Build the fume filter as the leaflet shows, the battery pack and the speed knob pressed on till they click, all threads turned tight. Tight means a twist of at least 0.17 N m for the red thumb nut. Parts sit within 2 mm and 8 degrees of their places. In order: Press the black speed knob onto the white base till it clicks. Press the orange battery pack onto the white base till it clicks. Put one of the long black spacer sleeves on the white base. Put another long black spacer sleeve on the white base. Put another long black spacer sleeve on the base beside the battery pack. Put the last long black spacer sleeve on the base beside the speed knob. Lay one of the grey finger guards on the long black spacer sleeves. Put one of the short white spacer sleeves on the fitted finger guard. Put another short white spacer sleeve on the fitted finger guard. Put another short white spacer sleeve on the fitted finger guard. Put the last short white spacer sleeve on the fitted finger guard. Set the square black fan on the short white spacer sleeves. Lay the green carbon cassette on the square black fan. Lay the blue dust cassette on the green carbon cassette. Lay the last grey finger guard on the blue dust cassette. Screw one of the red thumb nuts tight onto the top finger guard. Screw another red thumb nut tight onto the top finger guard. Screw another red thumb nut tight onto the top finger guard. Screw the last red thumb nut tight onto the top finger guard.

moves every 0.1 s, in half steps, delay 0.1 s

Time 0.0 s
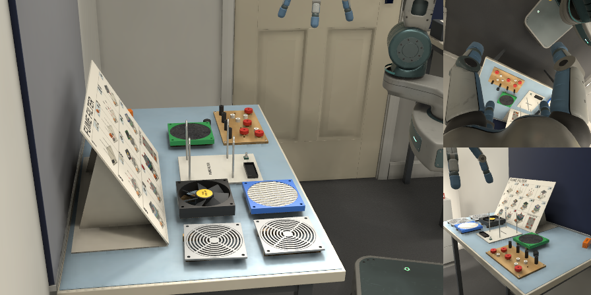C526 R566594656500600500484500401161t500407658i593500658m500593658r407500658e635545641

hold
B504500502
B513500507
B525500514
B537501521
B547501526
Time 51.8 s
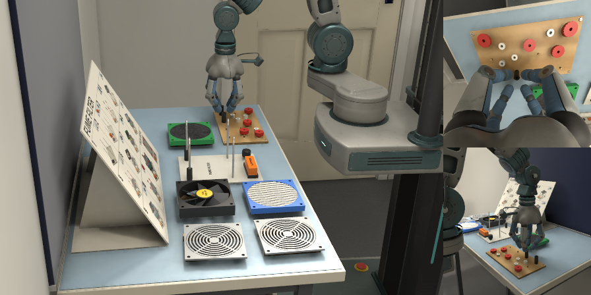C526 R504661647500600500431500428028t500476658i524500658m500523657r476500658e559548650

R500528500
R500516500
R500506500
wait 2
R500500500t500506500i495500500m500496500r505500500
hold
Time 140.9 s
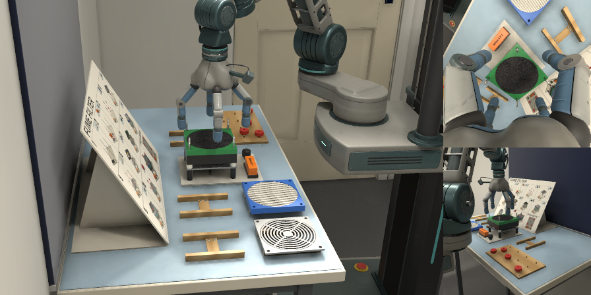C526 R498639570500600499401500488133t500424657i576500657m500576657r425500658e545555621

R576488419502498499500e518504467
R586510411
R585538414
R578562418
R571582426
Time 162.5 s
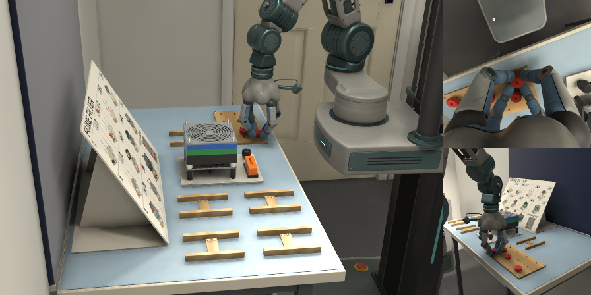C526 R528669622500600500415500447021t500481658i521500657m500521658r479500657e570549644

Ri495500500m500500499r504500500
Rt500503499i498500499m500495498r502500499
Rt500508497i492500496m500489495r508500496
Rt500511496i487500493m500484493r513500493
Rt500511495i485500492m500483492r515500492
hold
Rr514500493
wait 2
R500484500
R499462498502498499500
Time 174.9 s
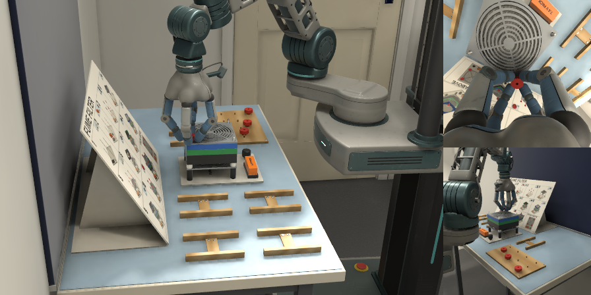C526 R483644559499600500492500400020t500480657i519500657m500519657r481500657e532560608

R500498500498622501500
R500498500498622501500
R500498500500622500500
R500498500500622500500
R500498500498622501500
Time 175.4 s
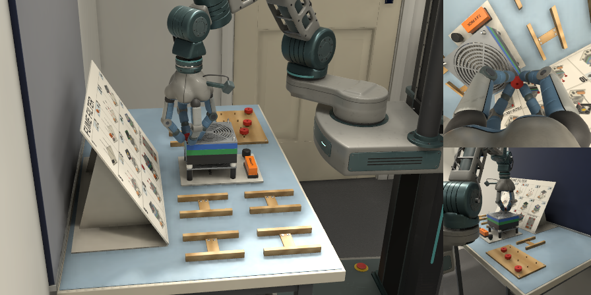C526 R483644559500600501403500475020t500480657i519500657m500519657r481500657e532559608

R500498500498622501500e498504501
R500498500498622501500
R500498500498622501500
R500498500500622500500
R500498500500622500500
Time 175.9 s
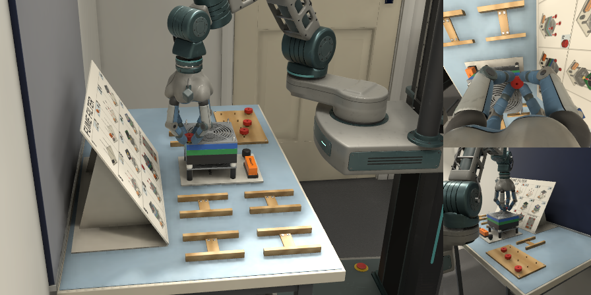C526 R483644559499600500436499577020t500481657i519500657m500519657r481500657e532559608

R500498500498622501500
R500498500498622501500
R500498500500614500500t500506498i489500495m500489495r511500495e501502502
R500498500500582500500t500502499i496500498m500496498r504500498
R500498500500544500500t500499500i501500500m500501500r499500500
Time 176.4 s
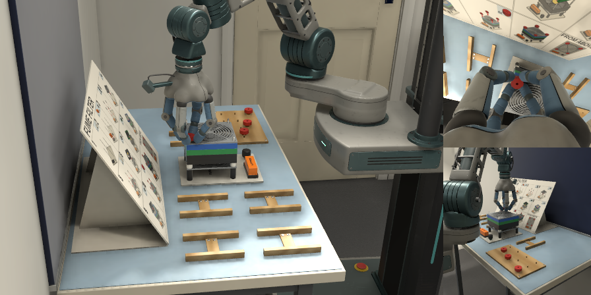C526 R483644559500600500539500592020t500481657i519500657m500519657r481500657e532559608

R500498500500514500500t500497500i503500500m500503500r497500500
R500498500500490500500t500496500i504500500m500503500r496500500
R500500500500446500500
R500500500500404500500t500499500m500503500r497500500
R500500500500382500500t500499500
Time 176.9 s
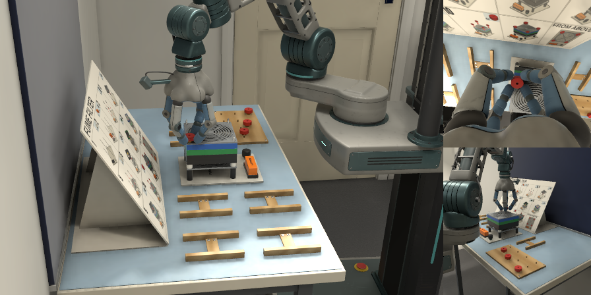C526 R483644559500600500542500591028t500476657i523500657m500523658r477500658e532559608

R500500500500378500500i501500500
R500500500500378500500e498508501
R500500500500378500500i501500500
R501500502500378500500
R500500500500378500500
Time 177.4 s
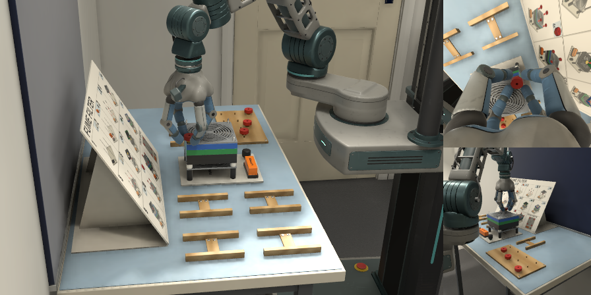C526 R483644559500600500438500578031t500475657i525500657m500525658r475500658e532559608

R500500500500378500500
R500500500500378500500
R500500500502378499500e499508498
R500500500502378499500
R500500500500380500500
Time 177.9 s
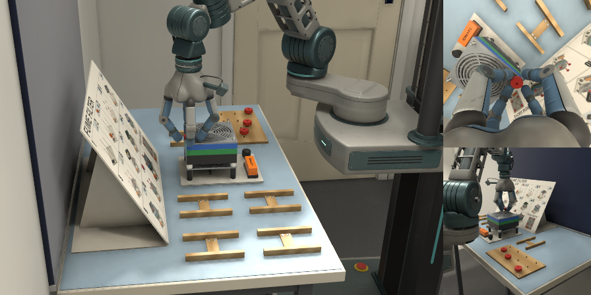C526 R483644558500600500403500477031t500475657i525500658m500525658r475500658e532559608

R500500500500380500500
R500500500500378500500
R500500500500378500500
R500500500500378500500e501504502
R500500500501378502500
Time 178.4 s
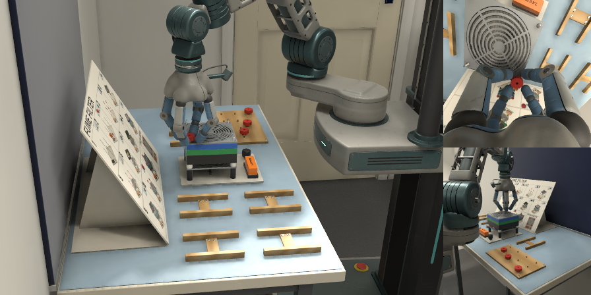C526 R483644559500600500478500402031t500475657i525500658m500525658r475500658e532559608

R501500502501378502500
R500500500500378500500
R500500500502378499500
R500500500502378499500e499506498
R502498499500378500500
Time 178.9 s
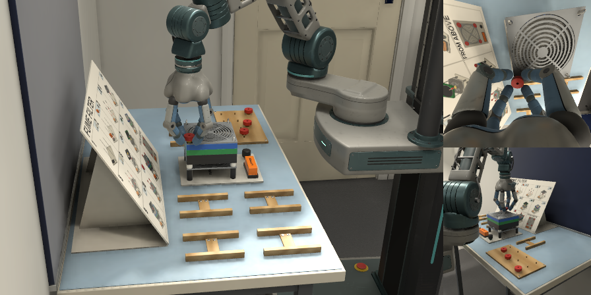C526 R483644559500600500579500438031t500475657i525500658m500525658r475500658e532560608

R500500500500380500500
R500500500500380500500
R500500500500386500500t500504501i495500500m500494500r505500500
R500498500500420500500
R500500500500460500500t500504500i495500500r505500500
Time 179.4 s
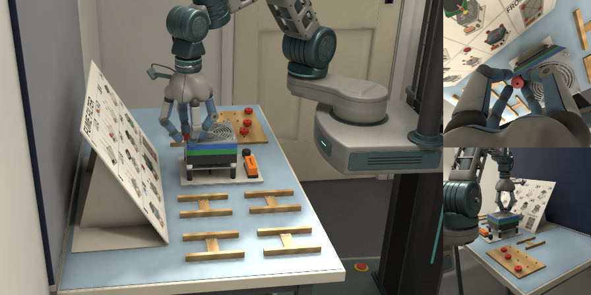C526 R483644558500600500591500542030t500476657i525500658m500525658r475500658e532560608

R500500500500486500500t500506500i495500500m500494500r506500500
Rt500506500i495500500m500499500r505500500
Rt500503500i500500499r503500500
Rt500503497i493500496m500492496r506500496
R500502500500508500500t500507495i488500493m500485493r512500493e502508503
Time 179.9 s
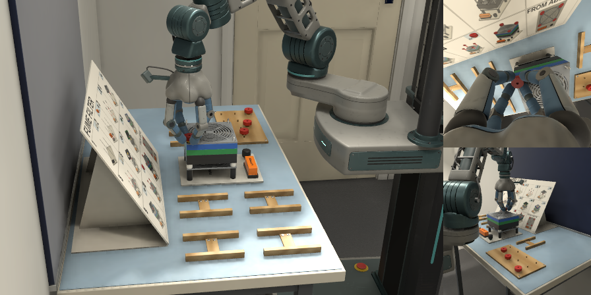C526 R483643558500600500582500558020t500481659i520500658m500521659r481500659e532560608

R500500500500550500500t500510494i483500492m500482491r516500491
R500498500498596501500
R500500500498618501500i485500493
R500498500500622500500
R500498500500622500500
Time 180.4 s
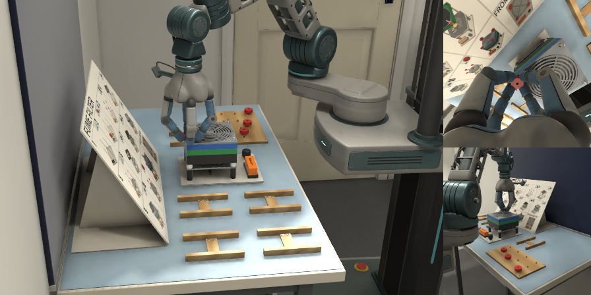C526 R483644559500600500600500504018t500482657i519500657m500519658r482500657e532560609

R500498500500622500500e500502500
R500498500500622500500
R500498500500622500500
R500498500500622500500
R500498500500622500500e501502502
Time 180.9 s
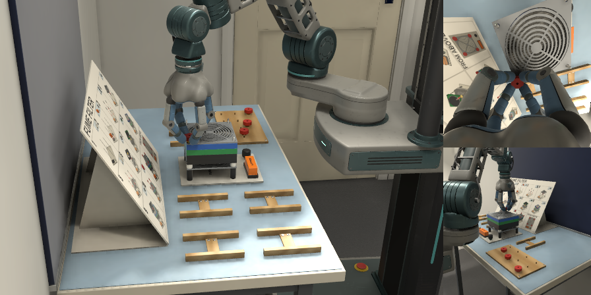C526 R483644559500600500546500411018t500482657i519500657m500519658r482500657e532560608

R500498500500622500500
R500498500500622500500
R500498500500622500500
R500498500500622500500
R499498498500622500500e501502502
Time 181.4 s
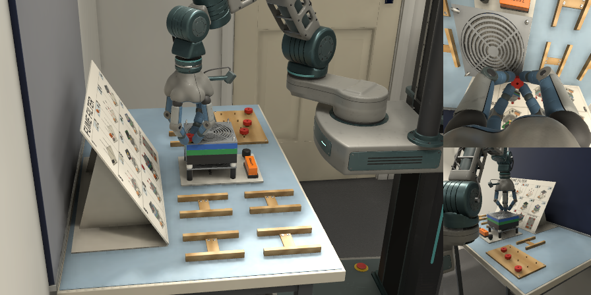C526 R483644559500600500440500420018t500482657i519500657m500519658r482500657e532559608

R499498498498622501500
R499498498498620501500
R499498498500620500500
R499498498500622500500
R499498498500622500500e502504503
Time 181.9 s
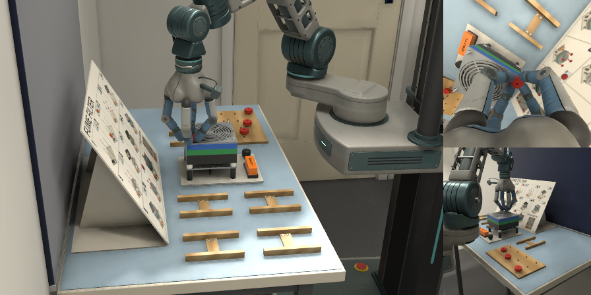C526 R483644559500600500402500518018t500482657i519500657m500518658r482500657e532559608

R499498498498622501500
R500498500498622501500
R499498498500622500500
R499498498500622500500
R500498500500622500500
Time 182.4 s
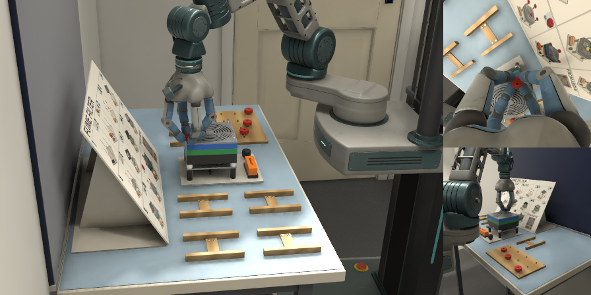C526 R483644559500600500474500597018t500482657i519500657m500519658r482500657e532559608

R500498500500616500500t500507497i489500495m500488494r511500495e502500503
R500498500500584500500t500502499i496500498m500496498r504500498
R500498500501546502500t500499500i501500500m500501500r499500500
Rt500497500i503500500m500503500r497500500
R500498500500492500500t500495500i505500500m500505500r495500500
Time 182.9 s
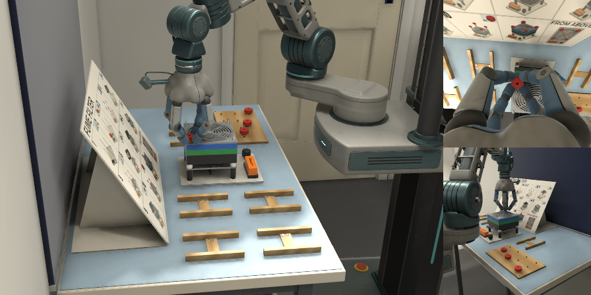C526 R483644559500600500555500583020t500481657i520500657m500520658r481500658e532559608

R500500500500446500500t500494500i505500500m500506499r494500500
R500500500500402500500t500496500m500504499r496500500
R500500500500382500500i502500500m500502500
R500500500500378500500e498508501
R500500500502378499500
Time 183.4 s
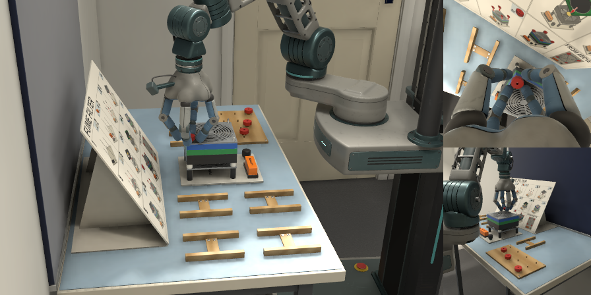C526 R483644558499600500501500600032t500475657i525500657m500526657r475500658e532558608

R501500502502378499500
R500500500500378500500
R500500500500378500500
R500498500500378500500
R500500500502378499500e501508502
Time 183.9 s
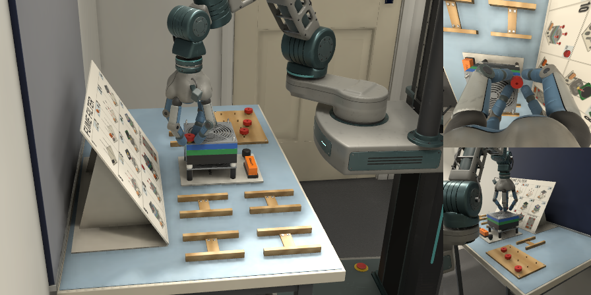C526 R483644559499600500410499544032t500475657i525500657m500526658r475500657e532559608

R500500500502378499500
R500500500500378500500
R500500500500378500500
R501500502502380499500
R500500500502380499500
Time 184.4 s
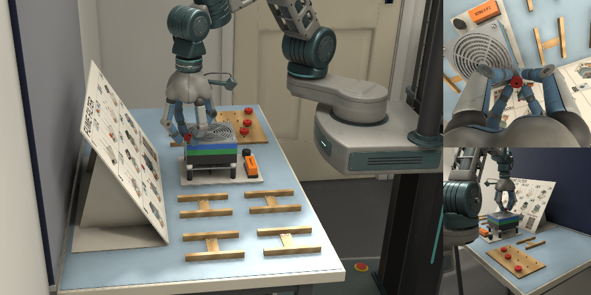C526 R483644558499600500422500438032t500475657i525500657m500526658r475500657e532560608

R500500500500378500500
R500500500500378500500e502506503
R500498500500378500500
R500500500500378500500
R500500500500378500500
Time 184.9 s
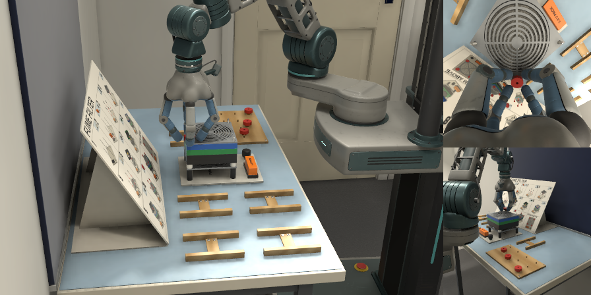C526 R483644559500600500522500402032t500475657i525500657m500526658r475500657e532560608

R500500500501378502500
R500500500501378502500
R500500500502378499500e500506500
R500500500502380499500
R500500500500380500500
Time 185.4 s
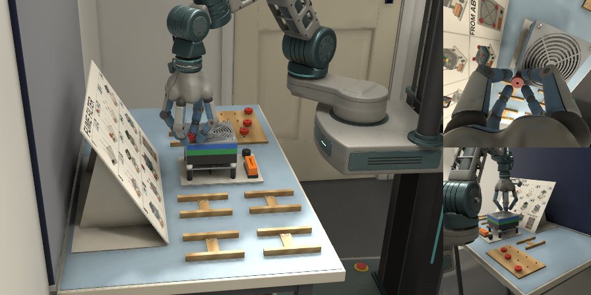C526 R483644558500600500598500478032t500475657i525500657m500526658r475500657e532560608

R500500500500386500500t500504500i495500500m500494500r505500500
R500500500500420500500
R500500500500460500500t500504500r505500500
R500500500500486500500t500504500i495500500m500494500r505500500
Rt500504500i499500500m500499499r503500500
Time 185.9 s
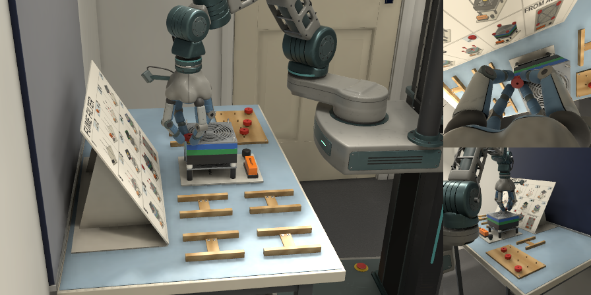C526 R483644558500600500584500555025t500478657i522500657m500522658r479500658e532560608

Rt500502500r500500499
R500500500t500503498i493500497m500492496r507500497
R500500500500508500500t500506497i488500494m500486494r512500494
R500500500500550500500t500507496i486500493m500484493r514500493
R500500500498596501500e503506505
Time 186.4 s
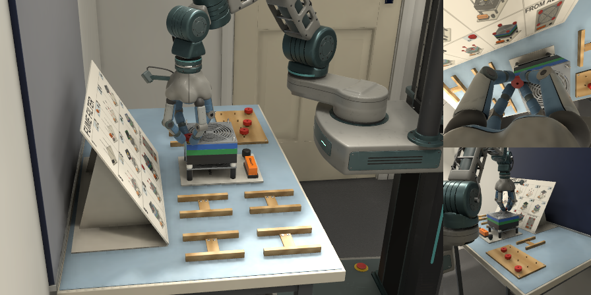C526 R483644558500600501586500552021t500481657i520500657m500520658r481500657e532560608

R500498500498618501500r514500493
R500498500500622500500t500507497i486500493m500485493
R500498500500622500500
R500498500500622500500
R500498500500622500500
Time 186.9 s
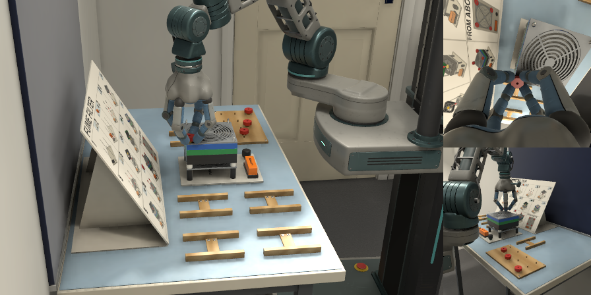C526 R483644559500600500586500449020t500481657i520500657m500519657r481500657e532560608

R500498500500622500500
R500498500500622500500e502504503
R500498500500622500500
R500498500500622500500
R500498500500622500500
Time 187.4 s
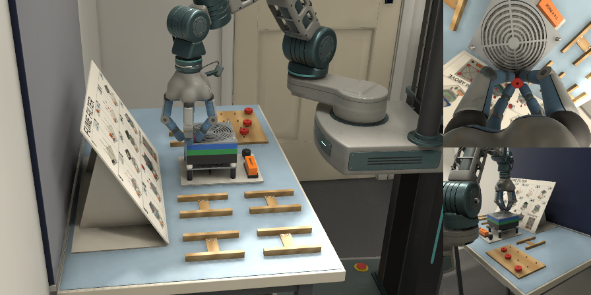C526 R483644559500600500491500400020t500481657i520500657m500519657r481500657e532560608

R500498500498620501500
R500498500498620501500
R499498498500622500500e501504502
R499498498500622500500
R500498500500622500500
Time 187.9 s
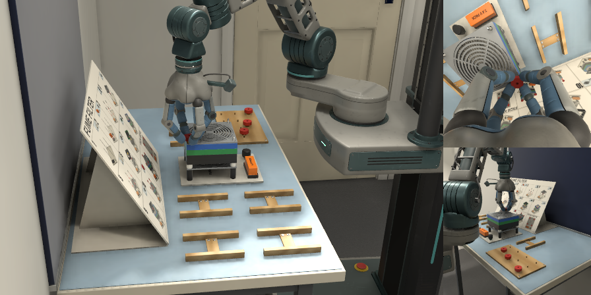C526 R483644559500600501407500464020t500481657i519500657m500519657r481500657e532560608

R500498500498622501500
R500498500498622501500
R499498498500622500500
R499498498500622500500e500504500
R500498500500622500500
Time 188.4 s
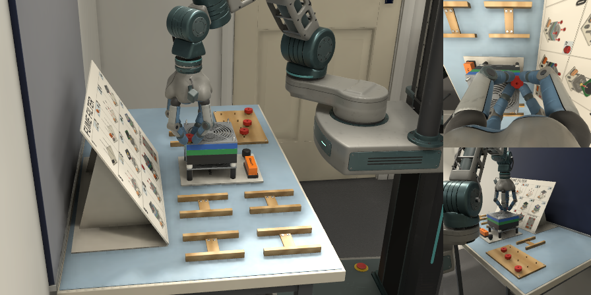C526 R483644559500600500420500560019t500481657i519500657m500519657r481500657e532559608

R500498500498622501500
R500498500500622500500
R500498500501622502500
R500498500501616502500t500506497i491500496m500490496r510500495
R500498500498584501500t500502499i497500499m500497499r504500499e499504503
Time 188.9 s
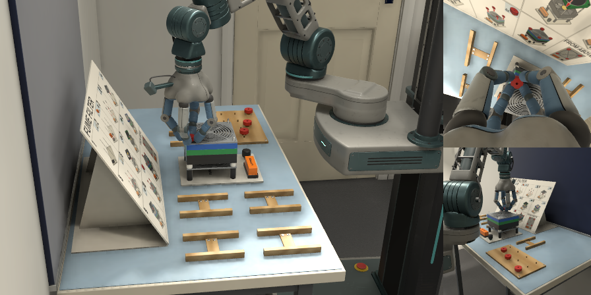C526 R483644559500600501530499595019t500481657i519500657m500519657r481500657e532559608

R500498500498544501500t500499500i501500500m500501500r499500500
Rt500496500i503500500m500503500r497500500
R499498498500492500500t500496500i504500500m500504500r496500500
R500498500502446499500m500503499
R500500500502402499500
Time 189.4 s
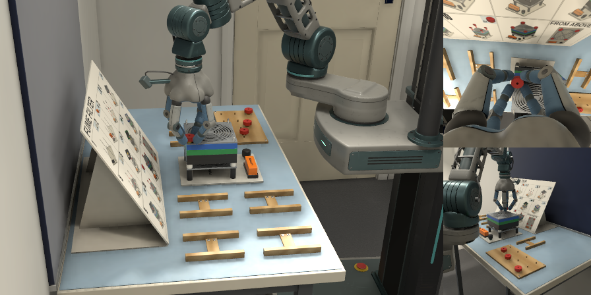C526 R483644558500600500550500587027t500477657i522500657m500523658r477500658e532559608

R500502500500382500500m500502500r498500500
R500500500500378500500t500499500i501500500
R501500502500378500500i501500500
R500500500500378500500m500501500e498508501
R500500500500378500500t500499501i501500500
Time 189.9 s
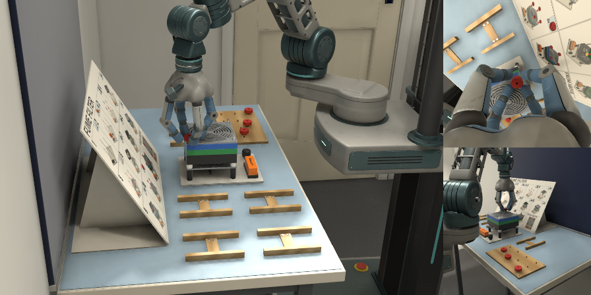C526 R483644558500600500447500585030t500475657i524500657m500525658r475500658e532558608

R501500502500378500500
R500500500502380499500
R500500500502380499500
R500500500500378500500
R500500500500378500500e501506502
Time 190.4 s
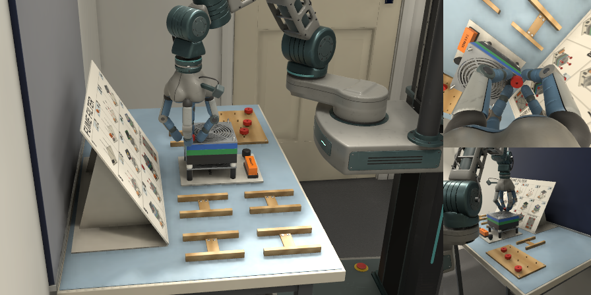C526 R483644559500600500401500490032t500474658i525500657m500525658r475500658e532559608

R500498500500378500500
R500500500500378500500
R500500500502378499500
R500500500502378499500
R500500500500378500500
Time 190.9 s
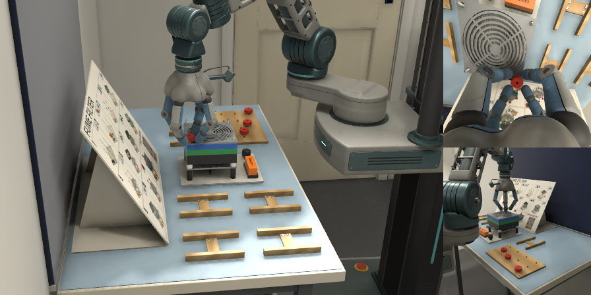C526 R483644558500600500467500406032t500474658i525500657m500525658r475500658e532560608

R501500502500380500500e501506502
R500500500501380502500
R500500500500378500500
R502500499500378500500
R500500500500378500500
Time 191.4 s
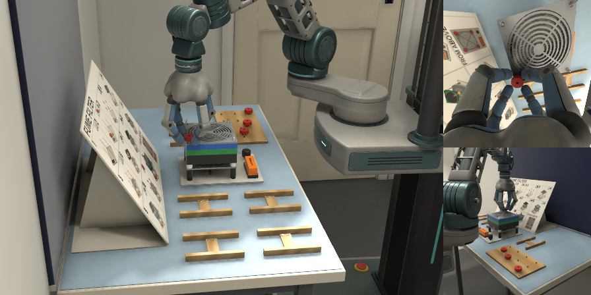C526 R483644559500600500570500429032t500474658i525500657m500525658r475500658e532560608

R500500500500378500500
R500500500500378500500e502506503
R500500500501378502500
R501498502501386502500t500506500i495500500m500495500r505500500
R500500500500422500500
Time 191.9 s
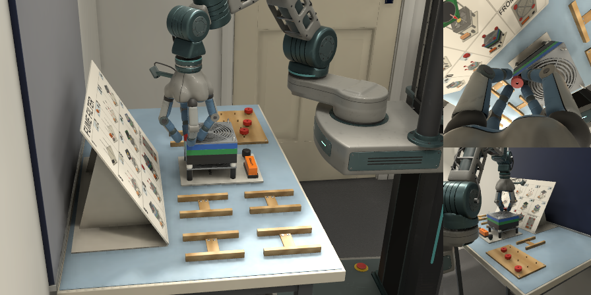C526 R483644559500600500595500532032t500475658i525500657m500525658r475500658e532561608

R500500500500460500500t500506500m500495500r505500500
R500500500500486500500t500506500i495500500m500495500r506500500
Rt500501500i495500500m500495500r501500500
Rt500502499i498500499m500498499r502500499
Rt500505497i494500497m500493496r507500496
R500500500500508500500t500509495i491500494m500490494r512500494
